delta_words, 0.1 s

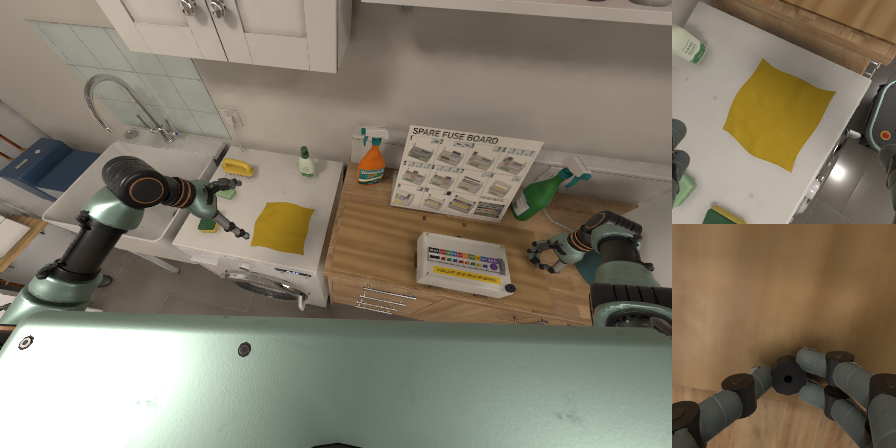R 685 727 262, 0 100 0, -3 0 100, 14, tips 0 -15 145, 12 16 146, -12 16 146. L -260 502 326, 33 88 34, 29 25 -92, 126, tips 0 75 145, 12 -74 147, -12 -74 147. Base. Camera 760, 0 87 49, 100 0 0

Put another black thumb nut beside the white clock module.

R left 9 up 40 away 2 ccw 10 close 14t500509497i500493498m500493498 L right 0 B500500500
